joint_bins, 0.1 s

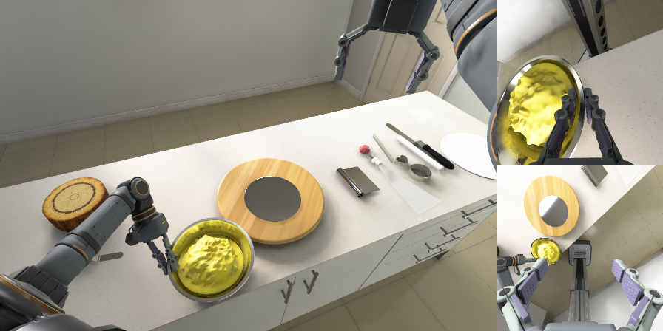R joints 111 -21 3 8 -113 23, 606 13 1456, 0 0 -100, 0 -100 0, 106. L joints 1 41 71 73 -107 15, 325 365 973, -35 -59 -73, -53 76 -37, 15. Torso joints 939. Camera 128 38 1676, 65 29 -70, 41 -91 0

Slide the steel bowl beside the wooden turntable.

127 128 130 128 127 128 255 129 126 129 126 127 130 0 128
